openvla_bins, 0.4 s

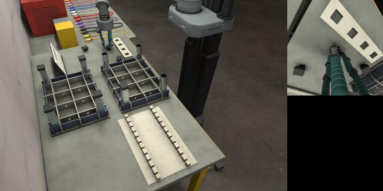R -238 -332 1430, 0 72 70, 95 -22 22, 40. Base. Camera 783, 0 -72 -70

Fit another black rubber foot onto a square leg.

128 109 109 128 128 128 64 128 128 128
